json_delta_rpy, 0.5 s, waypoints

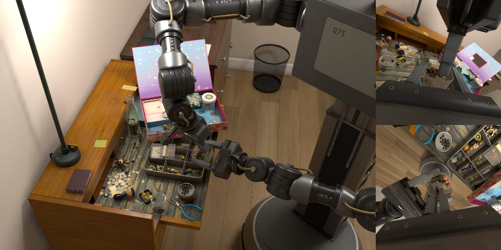R 447 -244 962, -34 19 -92, -1 -98 -20, 6. L 453 -250 942, 20 -95 -25, -91 -27 31, 61. Camera 1059 330 1848, -50 -53 -69, -73 69 0

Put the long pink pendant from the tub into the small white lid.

{"right": {"position": {"x": 3.5, "y": -1.8, "z": 7.4}, "rotation": {"roll": 0.0, "pitch": 0.1, "yaw": 0.0}, "grip": 0.04}, "left": {"position": {"x": -0.2, "y": 0.1, "z": -0.3}, "grip": 0.47}}
